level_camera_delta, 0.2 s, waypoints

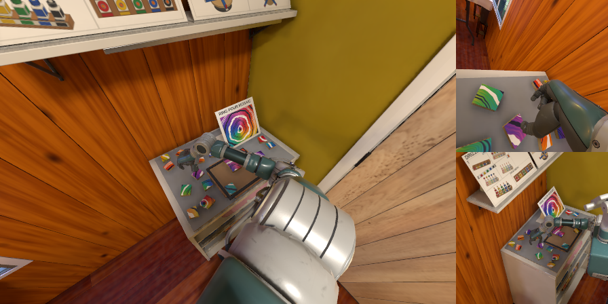R -195 627 431, -1 100 6, -98 -2 17, 32, tips 15 14 124, 15 79 126, 7 43 74, -10 40 66, -22 39 60. Base. Head -53 49. Camera 1557, 0 76 65, 100 0 0

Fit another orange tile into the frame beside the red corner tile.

R399510541496541502501t500500500i500500500m500500500r500500500l500500500 B499500500 E500499
